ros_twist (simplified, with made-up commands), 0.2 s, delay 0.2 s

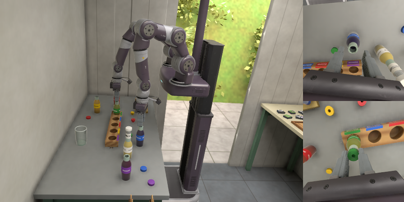R 431 -63 151, -1 -1 -100, 0 100 -1, 26. L 272 264 155, -1 0 -100, 26 97 -1, 46. Base. Camera 334 1348 744, -9 -92 -39, -99 7 8

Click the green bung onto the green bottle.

right_twist: {linear: {x: -0.007, y: 0.000, z: -0.056}, angular: {x: 0.00, y: 0.00, z: 0.00}}
right_gripper: {position: 0.001}
left_twist: {linear: {x: -0.008, y: 0.003, z: -0.008}, angular: {x: 0.00, y: 0.00, z: 0.00}}
left_gripper: {position: 0.046}
cmd_vel: {linear: {x: 0.000, y: 0.000}, angular: {z: 0.00}}
